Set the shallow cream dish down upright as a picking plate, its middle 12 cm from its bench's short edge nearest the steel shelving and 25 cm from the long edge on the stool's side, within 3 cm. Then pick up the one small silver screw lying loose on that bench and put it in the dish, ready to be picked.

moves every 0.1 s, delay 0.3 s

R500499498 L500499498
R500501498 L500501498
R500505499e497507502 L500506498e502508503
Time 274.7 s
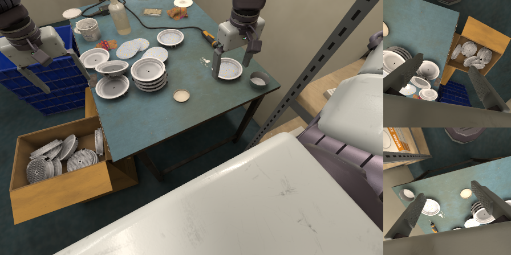C561 R530594355500600500412500453104e579496325 L407594339500600500412500453104e406509278

R499511499e497513502 L500512498e502515502
R499517499e497519502 L499518498e502521502
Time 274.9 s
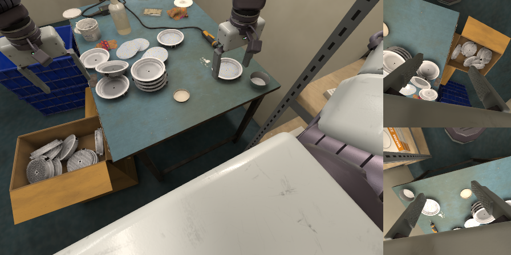C561 R530594355500600500412500453104e579496326 L407594339500600500412500453104e406509278

R499522499e497522503 L499522498e501524503
R500525498e497523504 L500525498e500526503
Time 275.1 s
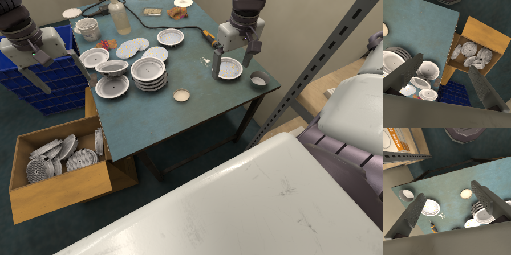C561 R530594355500600500412500453104e579496326 L407594339500600500412500453104e406509279

R500523498e497522503 L500523498e501524503
R500520498e497521502 L500521498e502523502
